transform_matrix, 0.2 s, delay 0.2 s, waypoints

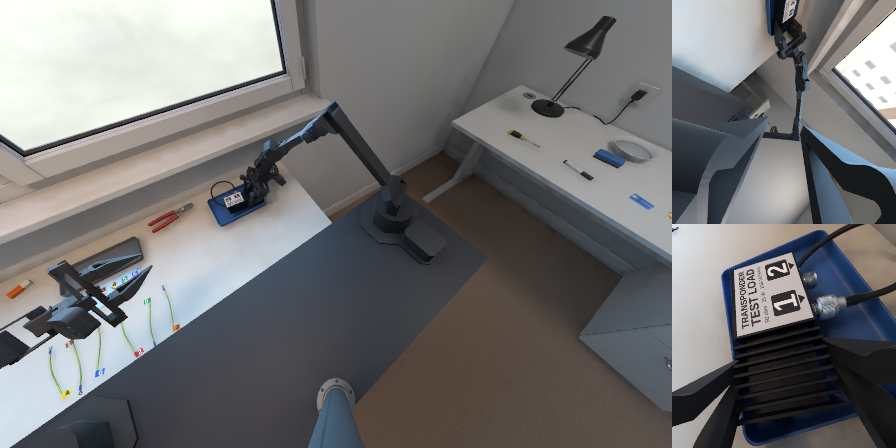R 522 -140 31, 10 63 -77, 98 -18 -3, 60. L 260 160 296, 28 -93 -25, 53 -7 85, 32. Camera -154 -44 752, 41 -34 -85, -64 -77 0
right matrix: 0.159 0.983 0.095 0.522 0.758 -0.183 0.626 -0.140 0.633 -0.028 -0.774 0.031; gripper: 0.060
left matrix: 0.801 0.527 0.285 0.260 0.374 -0.068 -0.925 0.160 -0.468 0.847 -0.251 0.296; gripper: 0.032

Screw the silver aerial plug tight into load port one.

right matrix: 0.159 0.983 0.095 0.523 0.758 -0.184 0.626 -0.142 0.633 -0.028 -0.774 0.023; gripper: 0.050
left matrix: 0.797 0.532 0.285 0.260 0.376 -0.070 -0.924 0.160 -0.472 0.844 -0.256 0.296
